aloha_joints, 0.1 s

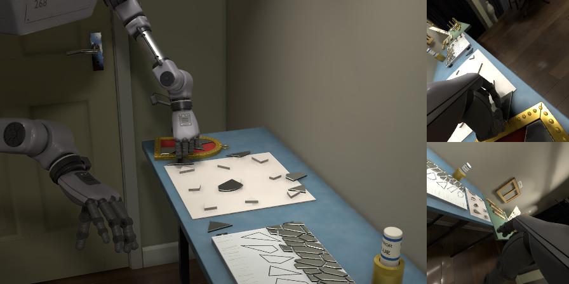R joints -34 8 132 159 48 -168, 331 -243 972, 25 -33 -91, 96 -1 27, 96, tips 15 -12 123, 26 105 124, 5 106 125, -16 106 122, -40 102 103. L joints -56 50 105 69 -27 -65, 94 447 824, -9 18 -98, -58 79 20, 0, tips 16 -35 108, 21 -51 110, 5 -43 74, -11 -40 66, -27 -38 60. Torso joints 702. Base. Camera 906 -954 1539, -41 83 -38, 90 45 -1
[-0.982, 0.869, 1.837, 1.207, -0.465, -1.126, 0.00, 0.016, -0.035, 0.108, 0.021, -0.051, 0.110, 0.005, -0.043, 0.074, -0.011, -0.040, 0.066, -0.027, -0.038, 0.060, -0.602, 0.148, 2.301, 2.773, 0.829, -2.931, 1.00, 0.015, -0.012, 0.123, 0.026, 0.105, 0.124, 0.005, 0.106, 0.125, -0.016, 0.106, 0.122, -0.040, 0.102, 0.103, 0.702, 0.000, 0.000, 0.000]

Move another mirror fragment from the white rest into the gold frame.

[-0.982, 0.869, 1.837, 1.207, -0.465, -1.126, 0.00, 0.016, -0.035, 0.108, 0.022, -0.056, 0.109, 0.005, -0.043, 0.074, -0.011, -0.040, 0.066, -0.027, -0.038, 0.060, -0.602, 0.148, 2.301, 2.773, 0.829, -2.931, 1.00, 0.015, -0.012, 0.123, 0.026, 0.105, 0.124, 0.005, 0.106, 0.125, -0.016, 0.106, 0.122, -0.040, 0.102, 0.103, 0.702, 0.000, 0.000, 0.000]
